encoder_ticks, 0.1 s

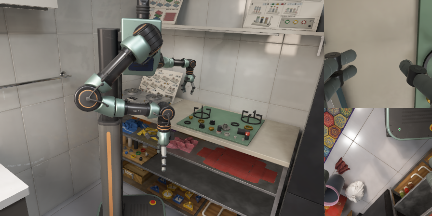R joints -52 19 135 12 -81 -76, 153 -275 868, 0 0 -100, 0 100 0, 126, tips 0 -75 146, 12 74 147, -12 74 147. L joints 18 51 59 48 -87 108, 439 637 931, 0 0 -100, 66 -75 0, 56, tips 0 37 146, 12 -36 147, -12 -36 147. Torso joints 837. Base. Camera 51 -1172 1446, 9 93 -34, 100 -8 5
1456,2265,3585,2181,1122,1179,126,0,-75,146,12,74,147,-12,74,147,2248,2630,2716,2593,1060,3272,56,0,37,146,12,-36,147,-12,-36,147,837,0,0,2048

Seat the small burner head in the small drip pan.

1457,2264,3585,2180,1121,1178,126,0,-75,146,12,74,147,-12,74,147,2248,2630,2716,2593,1060,3272,57,0,38,146,12,-36,147,-12,-37,147,837,13,-19,1970
